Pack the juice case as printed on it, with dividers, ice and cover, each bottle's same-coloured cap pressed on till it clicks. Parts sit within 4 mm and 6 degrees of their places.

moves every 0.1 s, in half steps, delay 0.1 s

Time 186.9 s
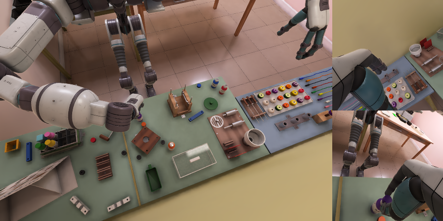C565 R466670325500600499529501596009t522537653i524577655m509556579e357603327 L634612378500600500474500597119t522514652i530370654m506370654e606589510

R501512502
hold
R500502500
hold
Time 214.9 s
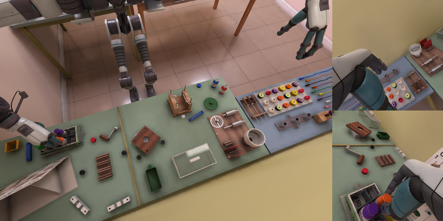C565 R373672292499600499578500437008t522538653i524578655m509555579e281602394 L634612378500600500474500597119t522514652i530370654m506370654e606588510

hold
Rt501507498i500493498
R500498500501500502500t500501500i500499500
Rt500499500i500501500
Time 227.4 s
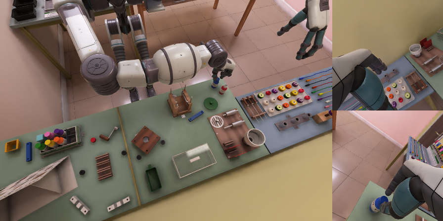C565 R577669377499600499596501529012t522535654i523581655m508554593e445610336 L634612378500600500474500597119t522514652i530370654m506370654e606589510

R500494500t499499500i500501500
R500494500502500499500
R500496500
hold
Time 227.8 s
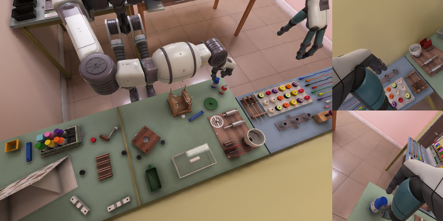C565 R577668377499600499596501529019t522530654i523585655m508554593e445609335 L634612378500600500474500597119t522514652i530370654m506370654e606589510

hold
hold
R501518502
R501536502t500504499i500499500e501512502
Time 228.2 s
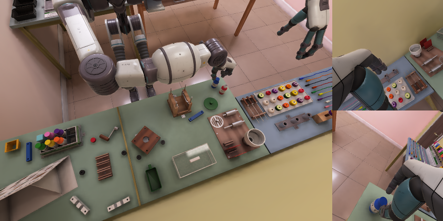C565 R577668377500600499596500529019t522530654i523585655m508554593e444610335 L634612378500600500474500597119t522514652i530370654m506370654e606589510

R500532500t499507499i500496500e501512502
R499514498i500496500e500504500
Rt500504500i501495500
Rt500503500i500495500
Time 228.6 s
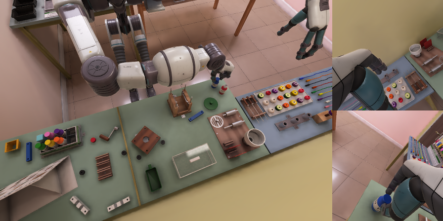C565 R577673377500600499596501529011t521536653i523582655m508554593e445612336 L634612378500600500474500597119t522514652i530370654m506370654e606589510

Ri500495500
Rt500499500i500499500
Rt501504499i501496499m500500498
R498496501t501509498i501492498m500499496
R493472500t501512497i501490497
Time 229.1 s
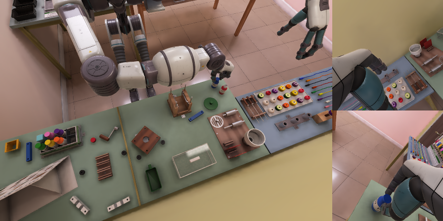C565 R577673377500600499596501529010t521536653i523579655m508554593e444612335 L634612378500600500474500597119t522514652i530370654m506370654e606589510

R479446498499502498500t501510497m500500496
R448438493500508500500t501511497i502489497m500500496
R417446491500512500500m500500496e422458465
R397460488500512500500m500500496e406462462
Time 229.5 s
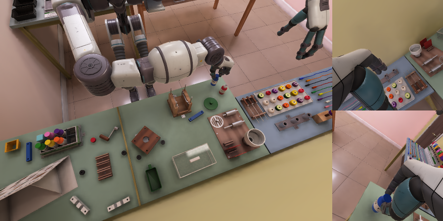C565 R572664377500600499596500527007t521538652i523578655m508554588e439607333 L634612378500600500474500597119t522514652i530370654m506370654e606589510

R389478490501514502500m500500496e398474466
R387492488501514502500e394486471
R387498488501514502500m500500496e393490476
R386500487501514502500e393494482
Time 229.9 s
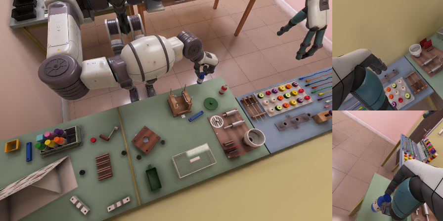C565 R549658374501600498599499517007t521538653i524578655m509554583e418601325 L634612378500600500474500597119t522514652i530370654m506370654e606589510

R387500484501516502500e392496488
R387500481500516503500m500501498e387496491
R389502480501514504500e389496497
R387502478502514503500e381496503
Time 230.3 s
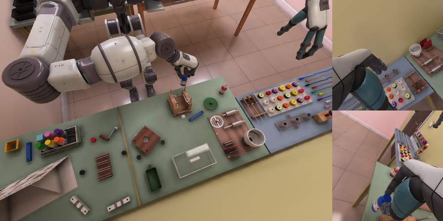C565 R525658371501600498600499506007t521538653i524578655m509554580e394600322 L634612378500600500474500597119t522514652i530370654m506370654e606589510

R388502475501514502500e379496511
R388502473500516503500e379498517
R389502470500516503500e376498524
R390502469501514502500e376498534
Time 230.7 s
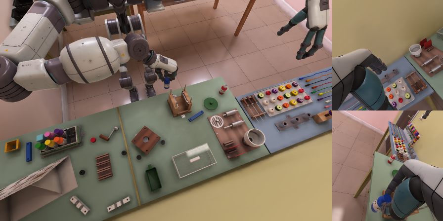C565 R501658366501600498600499495007t521538653i524578655m509555579e368600324 L634612378500600500474500597119t522514652i530370654m506370654e606588510

R391500466501514502500e375496542
R391500463501516502500e376496551
R393502462501516502500e379498559
R394500461500516503500e384496565
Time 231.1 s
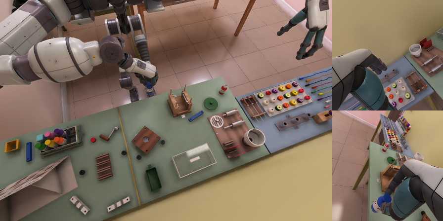C565 R478658359501600499599499483007t521538653i524578655m509555579e341600333 L634612378500600500474500597119t522514652i530370654m506370654e606589510

R395500458500514503500e387498573
R395500455501514502500e389498582
R397500454501516502500e397498586
R397500451500516503500e403498588
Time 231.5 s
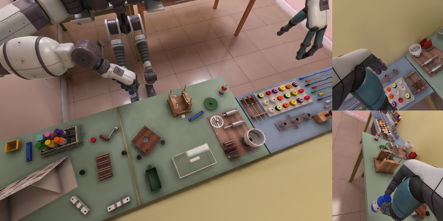C565 R455659350500600499596499473007t521538653i524578655m509555579e315600349 L634612378500600500474500597119t522514652i530370654m506370654e606589510

R399500450500514503500e412498589
R401500446501514502500e423500588
R403500445500516500500e437500586
R403500442500516500500
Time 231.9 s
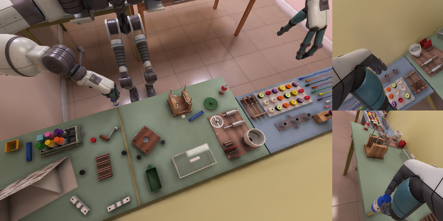C565 R433659340500600499593500462007t521538653i524578655m509555579e296600369 L634612378500600500474500597119t522514652i530370654m506370654e606588510

R403500442500514503500
R404500439500514503500
R407500437500516500500
R407500437500516500500
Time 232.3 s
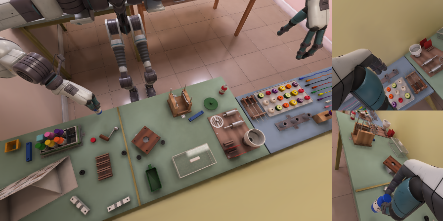C565 R412659327499600499588500452007t521538653i524578655m509555579e285600386 L634612378500600500474500597119t522514652i530370654m506370654e606589510

R408500436500514503500
R408502436500514503500
R412508438498514501500
R428514449500512500500
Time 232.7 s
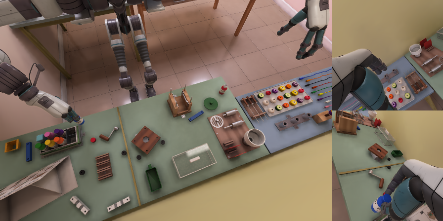C565 R392659314499600500582500443007t521538653i524578655m509555579e280601396 L634612378500600500474500597119t522514652i530370654m506370654e606589510

R446516463500510500500
R472512478
hold
hold
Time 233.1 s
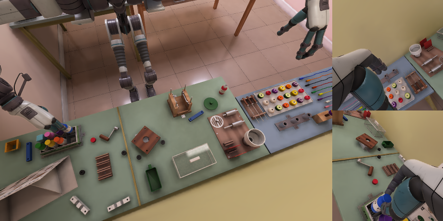C565 R380662305500600500578500437007t521538653i524578655m509555579e279601400 L634612378500600500474500597119t522514652i530370654m506370654e606589510

R501498502
R498500501498500501500
R498514501498500497500
R498528504495500494500
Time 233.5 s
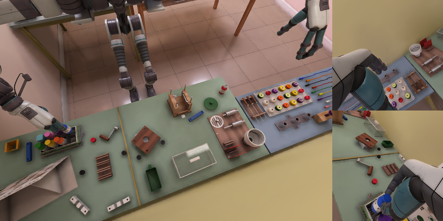C565 R379662305499600499578500437007t521538653i524578655m509555579e279601400 L634612378500600500474500597119t522514652i530370654m506370654e606589510

R497540502
R498544501
R503536500
R502520499
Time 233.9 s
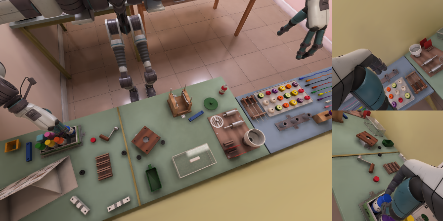C565 R379670306502600497578497438007t521538653i524578655m509555579e278601402 L634612378500600500474500597119t522514652i530370654m506370654e606589510

R500508500499500498500
hold
hold
R500500500
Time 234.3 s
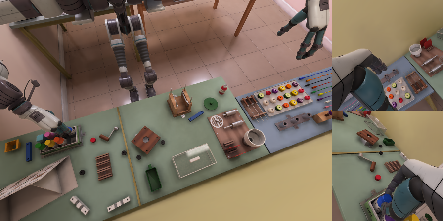C565 R379672306502600497578496438007t521538653i524578655m509555579e278602402 L634612378500600500474500597119t522514652i530370654m506370654e606589510

Rt502508499i501491498m500501500
Rt500503499i500497499m500501500
R500498500t500499500i500501500m500499500
Rm500499500
Rt500499500i500501500
Rt500499500
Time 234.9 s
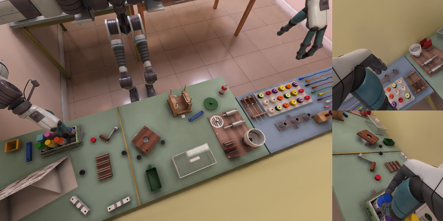C565 R379672306502600497578496438010t521537653i524580655m509555579e278602402 L634612378500600500474500597119t522514652i530370654m506370654e606589510

Rt500497500i500503500
hold
Ri500502500
Rm500499506
Rt500499500i499501500m500500507
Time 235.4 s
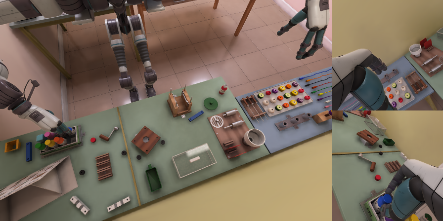C565 R379672306502600497578496438014t521534653i524583655m509555579e278602402 L634612378500600500474500597119t522514652i530370654m506370654e606589510

R500496500m500501509
R502474499m500500503
R508452497500498500500t501498501i500501500m500500503
R527442490501492502500i500502500m500500503
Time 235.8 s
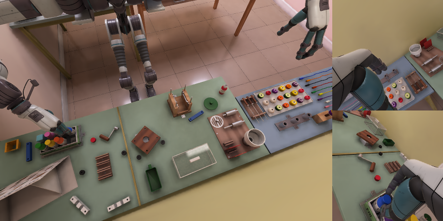C565 R379670305503600497578496438015t521533653i523584655m509555588e278601402 L634612378500600500474500597119t522514652i530370654m506370654e606589510

R551446482501486502500t501498500e521494445
R576466472502482503500t500499500m500500503e534492418
R590490467502478503500m500500503e547494401
R586524469502478503500
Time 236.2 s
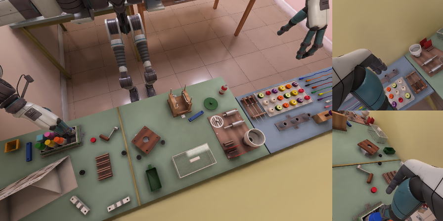C565 R389659302502600498583497445018t522531653i523586655m509554590e282600392 L634612378500600500474500597119t522514652i530370654m506370654e606588510

R573552474502482503500
R551578482501488502500
R532590489500492500500
R514582495e516514478
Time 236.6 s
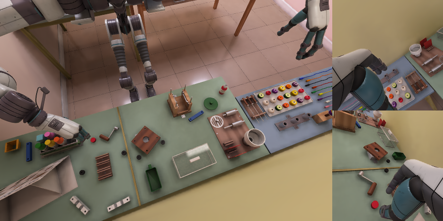C565 R405669296499600500590501456019t521531653i523586655m509554593e292602374 L634612378500600500474500597119t522514652i530370654m506370654e606589510

R504564499e509508489
R500534500e502508499
hold
hold
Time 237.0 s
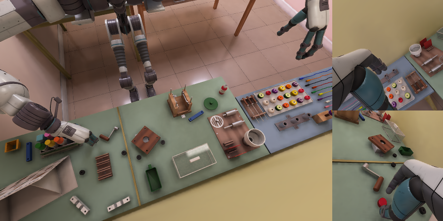C565 R407683296499600500591501458019t521531653i523586655m509554593e295605371 L634612378500600500474500597119t522514652i530370654m506370654e606589510

hold
R500520500
R501536502
R501530502
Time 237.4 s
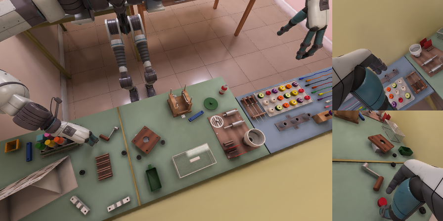C565 R407684295499600500591500458019t521531653i523586655m509554593e295606371 L634612378500600500474500597119t522514652i530370654m506370654e606589510

R500512500t500503500i500497500
R499506498498498501500t500506500i500495500
hold
Rt500505500i501494500
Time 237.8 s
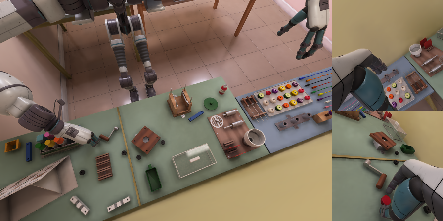C565 R407688296500600499591500458016t522533653i523584655m509554593e295607370 L634612378500600500474500597119t522514652i530370654m506370654e606589510

R497508500t500505500i501493500
Rt500505500
R497508502t500505500i501492500
Rt500502499i501494498
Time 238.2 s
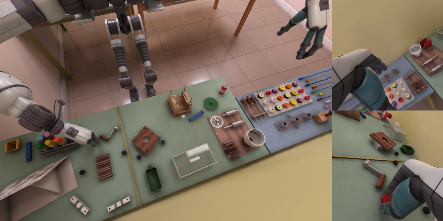C565 R408688295500600499591499459009t522538654i523581656m509554593e295607370 L634612378500600500474500597119t522514652i530370654m506370654e606589510

R497504502t500505498i501490497m500500497
R498480501t500507498i501490497m500499496
R500446500501500502500t501509498i501491498
R508412501m500500496
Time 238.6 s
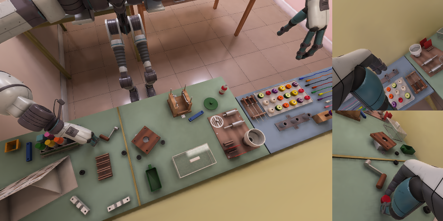C565 R407686296500600499591500459008t521538654i523578655m509554590e295607371 L634612378500600500474500597119t522514652i530370654m506370654e606589510

R516396508m500500496e498470501
R528392512501498502500t501508498m500500496e506466491
R541396515500496500500m500500496e511470485
R559412523500494500500e523476471
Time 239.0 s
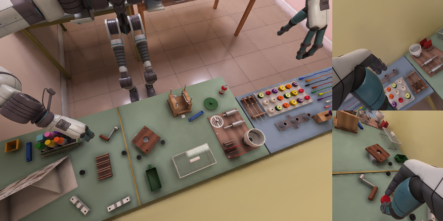C565 R410666297499600499591500459007t521538654i523578655m509554586e295601371 L634612378500600500474500597119t522514652i530370654m506370654e606588510

R574426527500494500500m500500496e530478460
R589450534503494500500e542482449 Le500502500
R597466538503492500500m500501497e549486445
R604482540500492500500e558484440 Le500492500
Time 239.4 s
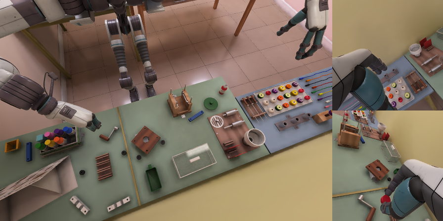C565 R426650303499600499593500463007t521538654i523578655m509554581e301597363 L634613378500600500474500597119t522514652i530370654m506370654e606590509

R604500543500492500500e561494441
R606498539499492498500m500501499e568492440
R604502540502492499500e569492442
R605500542500492500500e575490443
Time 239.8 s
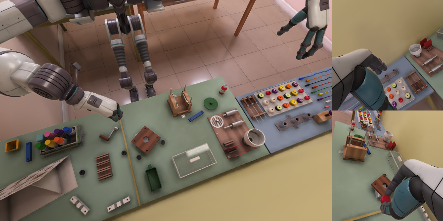C565 R448648311499600499595501468008t521538654i523578655m509555580e314594350 L634612378500600500474500597119t522514652i530370654m506370654e606589510

R604500543499490498500e581492445
R605500542499490498500e585492447
R604500540500492500500e589494449
R604498540500492500500e595496453
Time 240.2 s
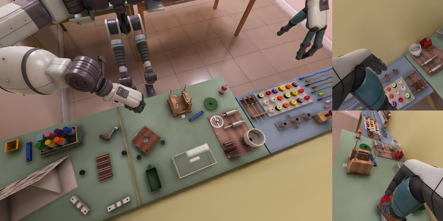C565 R471648320499600499597501475008t521538654i523578655m509556579e332592338 L634612378500600500474500597119t522514652i530370654m506370654e606589510

R604500543500492497500e596496459
R605500542500492497500e597492464
R602500542499492498500e601492468
R604500540499492498500e609496472
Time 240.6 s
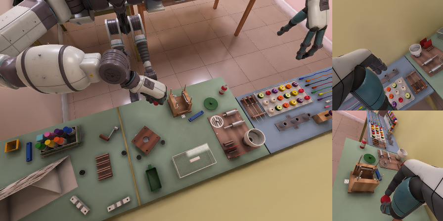C565 R493647329499600500598500480008t521538654i523578655m509556579e354590329 L634612378500600500474500597119t522514652i530370654m506370654e606589510

R604500540499492498500e605496478
R604502540500492500500e609500482
R604498540499492498500e608500488
R604500543500492497500e607502494
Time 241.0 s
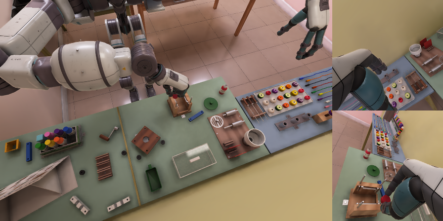C565 R516647338499600499599501486008t521538654i523578655m509556579e377589324 L634612378500600500474500597119t522514652i530370654m506370654e606589510

R604500543500492497500e606498499
R604500540499492498500e607502504
R604500540499492498500e609502510
R604500540499492498500e605500515
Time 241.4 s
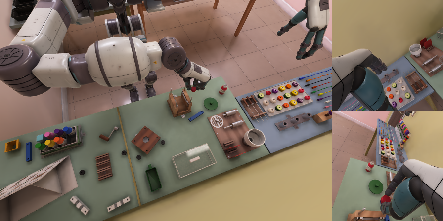C565 R538647347499600499600500492008t521538654i523578655m509556579e401589323 L634612378500600500474500597119t522514652i530370654m506370654e606589510

R602500542499492498500e603506519
R602504542499492498500e605508525
R604506540499492498500e604508530
R603516539499492498500e599514534
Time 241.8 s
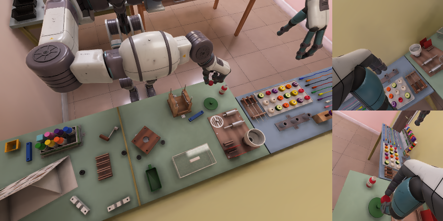C565 R561648356499600499600501499008t521538654i523578655m509556579e424590327 L634612378500600500474500597119t522514652i530370654m506370654e606589510

R596534539500492497500e592530534
R584556533500494497500e582538534
R569572526499496498500e565550532
R543576515499496498500e541574522
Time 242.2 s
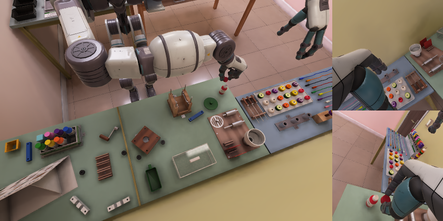C565 R581654364499600500600501504008t521538654i523578655m509556579e445595335 L634612378500600500474500597119t522514652i530370654m506370654e606589510

R519566506e518576511
R504540499
R499514498
hold
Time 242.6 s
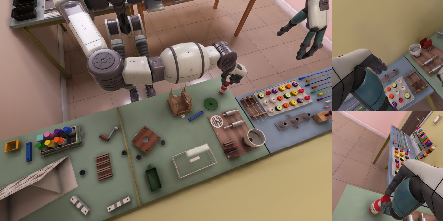C565 R587668366499600500600501506008t521538654i523578655m509556579e451608339 L634612378500600500474500597119t522514652i530370654m506370654e606588510

hold
R499504498
R498506497
R496508498t502509498i501493498
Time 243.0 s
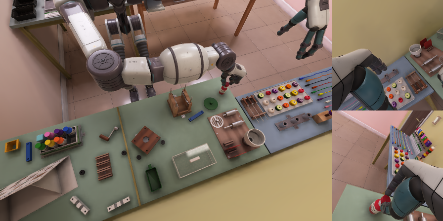C565 R587668366500600499600500506008t521538654i523578655m509556579e450608338 L634612378500600500474500597119t522514652i530370654m506370654e606588510

R497510500
R500510500
R500510500
hold
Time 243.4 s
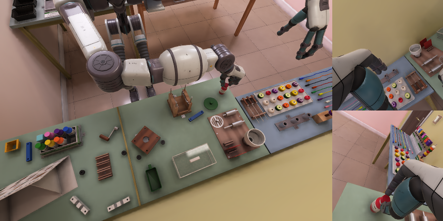C565 R587670366500600499600500506008t522538654i523579655m509556579e450609338 L634612378500600500474500597119t522514652i530370654m506370654e606588510

R500502500
hold
hold
R500504500t501512496i501489497
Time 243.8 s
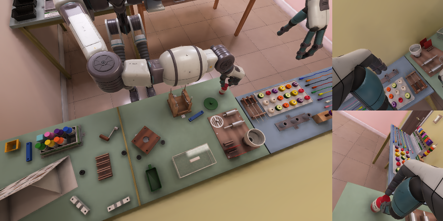C565 R587671366500600499600500506008t522539654i523579655m509556579e450610338 L634612378500600500474500597119t522514652i530370654m506370654e606588510

R500508500t501510497i501491498
Rt500503499i500497499
R500502500t500499501i500501500
hold
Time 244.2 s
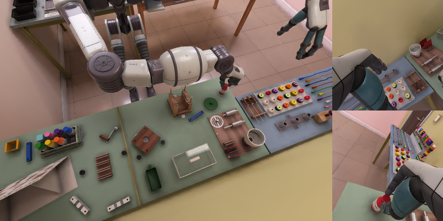C565 R587671366500600499600500506008t522539653i523579655m509556579e450610338 L634612378500600500474500597119t522514652i530370654m506370654e606588510

Rt500499500
Rt500499500i500501500
R500498500t500497500i499503500
R500488500t500492499i499507499m500499503
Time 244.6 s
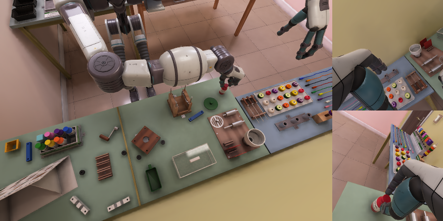C565 R587672366500600499600500506011t522537654i523581655m509556579e450610338 L634612378500600500474500597119t522514652i530370654m506370654e606588510

R502480499t499504499i500496499m500498514
R502482499t500507500i501494500
R503492500t500506500
Rt500504500i501496500
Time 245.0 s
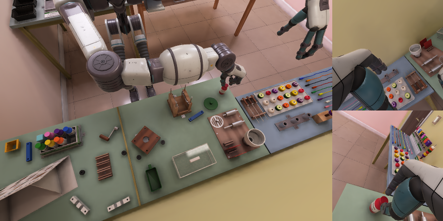C565 R587668366500600499600500506007t522539653i523579655m509554592e450609338 L634612378500600500474500597119t522514652i530370654m506370654e606588510

R502502499t500502499
Rt500507498i501494498m500500498
R500502500t499500500i500499500m500501500
R500502500t500503499i500496499m500500499
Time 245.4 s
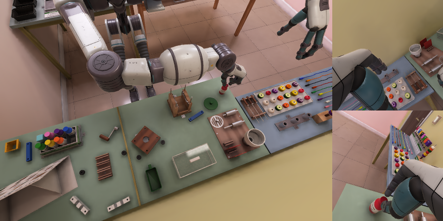C565 R587668366500600499600500506000t522543652i524574654m509554592e450609338 L634612378500600500474500597119t522514652i530370654m506370654e606588510

R500506500t501506498i501493498m500500496
R500512500t500498501i500501501m500500501
R500518500t500499501i500501501m500500501
R500524500t500502500i500499500m500500499
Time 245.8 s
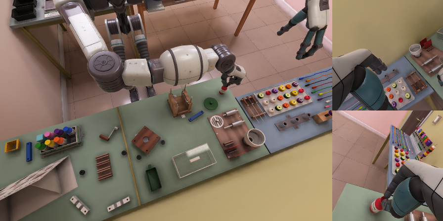C565 R587670366500600499600500506000t522546652i525570653m509554591e450610339 L634612378500600500474500597119t522514652i530370654m506370654e606588510

R500534500t500506499i500495499m500500496e501510502
Rt500503499i500498499
R499536498t500501500i500500501m500500496
Rt500499500i500501500m500500496
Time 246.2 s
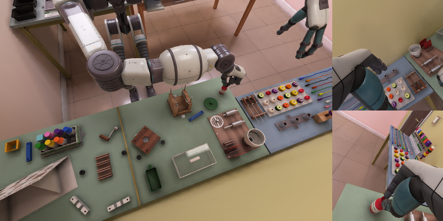C565 R587670366501600499600499506000t521546652i525569653m509554588e450609339 L633612378500600500474500597119t522514652i530370654m506370654e606588510

Rt500499501i499502501
R499532498t500498501i499504501m500500499
R499518498t500497501m500500502
R499502498i499504501
